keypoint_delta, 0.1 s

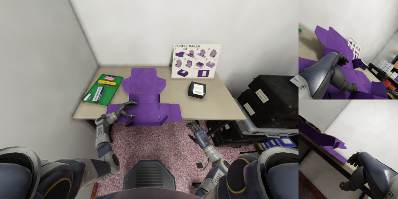R 270 663 249, -30 64 71, -24 -77 59, 69, tips 15 5 124, 21 89 126, 4 90 125, -12 90 122, -28 92 108. L -103 603 381, 99 10 -6, -8 27 -96, 75, tips 15 -2 124, 21 -92 126, 4 -92 125, -12 -93 121, -27 -91 109. Base. Head 0 52. Camera 1459, 0 79 61, 100 0 0

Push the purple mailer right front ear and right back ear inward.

R501547499502504497499498502t500500500i500500500m500500500r500500500l500500500 L500500500499502496500499505t499500499i500500500m500500500r499500500l499496498 B500500500 E500500
